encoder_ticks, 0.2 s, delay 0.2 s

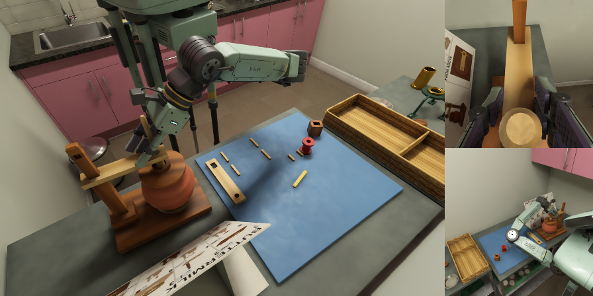R joints -20 102 63 108 61 67 11, 525 -407 250, -19 -68 -71, -96 27 0, 37. Torso joints 617. Base. Camera 910 -485 622, -52 44 -73, 67 74 -4
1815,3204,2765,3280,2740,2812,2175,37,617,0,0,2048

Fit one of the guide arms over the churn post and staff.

1813,3203,2765,3283,2742,2809,2175,58,617,0,0,2048
